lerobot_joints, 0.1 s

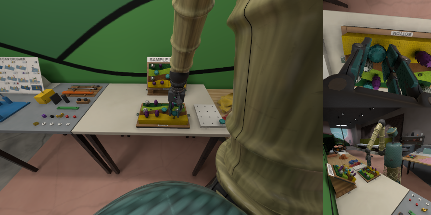R joints 166 -7 -18 136 20 -34 9, 490 -319 110, 0 0 -100, 66 75 0, 33. Torso joints 528. Base. Head -28 41. Camera 125 -40 535, 67 -35 -66, -47 -88 0
{"j1.pos": 165.7, "j2.pos": -7.1, "j3.pos": -18.1, "j4.pos": 135.8, "j5.pos": 20.2, "j6.pos": -34.2, "j7.pos": 8.6, "grip.pos": 29, "t1.pos": 528.4, "forward.pos": 0.0, "left.pos": 0.0, "turn_left.pos": 0.0, "pan.pos": -27.9, "tilt.pos": 40.9}

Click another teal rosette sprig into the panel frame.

{"j1.pos": 165.3, "j2.pos": -6.8, "j3.pos": -17.8, "j4.pos": 136.0, "j5.pos": 20.1, "j6.pos": -33.4, "j7.pos": 8.2, "grip.pos": 20, "t1.pos": 528.4, "forward.pos": 0.0, "left.pos": 0.1, "turn_left.pos": 0.0, "pan.pos": -27.9, "tilt.pos": 40.9}
